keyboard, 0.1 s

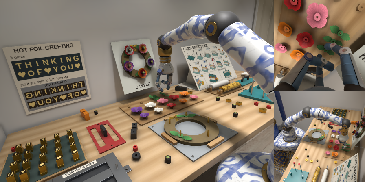R 139 280 812, 1 100 -1, -52 2 85, 36, tips 0 29 102, 21 12 147, -22 12 147. Base. Camera 344, -3 32 95, 100 9 0

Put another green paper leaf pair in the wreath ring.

> a2 f3 w5
